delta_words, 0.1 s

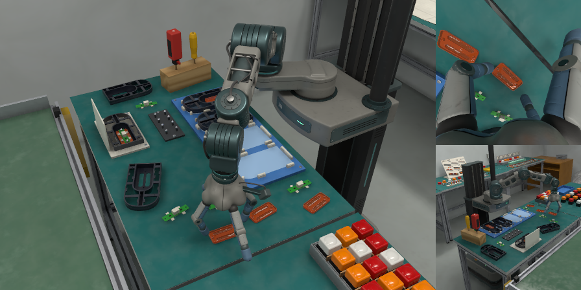R 9 828 729, 0 100 0, -91 0 -40, 85, tips 0 -52 158, 124 0 138, 0 52 158, -124 0 138. Base. Camera 1675, -1 62 78, 100 1 0

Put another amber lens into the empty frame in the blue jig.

R left 1 down 3 away 1 open 1i499500501m500500500r500500499 B500500500
